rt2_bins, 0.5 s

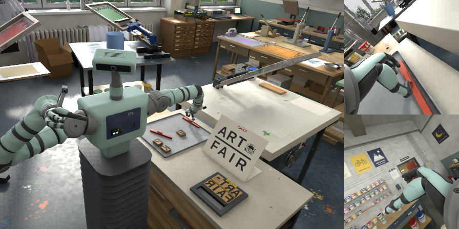R 394 -345 678, 88 48 3, 44 -82 35, 81, tips 13 -10 103, 18 89 104, 3 90 105. L -216 757 37, 0 17 -99, 100 -3 0, 28, tips 13 -11 92, 13 -67 91, 5 -36 61. Base. Camera 1043 -560 1083, -65 58 -49, 63 77 9

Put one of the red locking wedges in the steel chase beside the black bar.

0 128 128 128 128 128 128 0 128 128 128 128 128 128 128 128 128 128 128 115 128 128 128 160 128 126 127 128 130 128 128 128 128 128 128 128
